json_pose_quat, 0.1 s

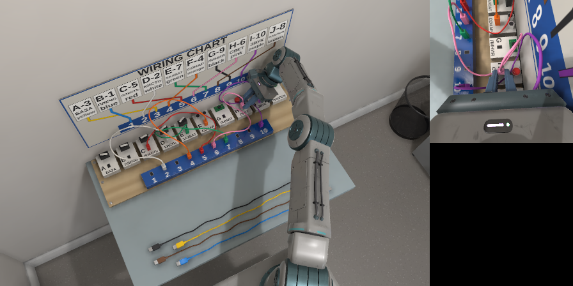R 688 -210 63, 3 59 -81, 100 0 3, 14. Base. Camera 41 237 1358, 39 -20 -90, -44 -90 1
{"arm": {"position": [0.688, -0.210, 0.063], "rotation": [0.208, -0.669, -0.676, -0.229], "gripper": 0.014}, "base": [0.000, 0.000, 0.000]}

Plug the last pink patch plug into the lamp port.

{"arm": {"position": [0.688, -0.210, 0.053], "rotation": [0.207, -0.670, -0.676, -0.228], "gripper": 0.000}}
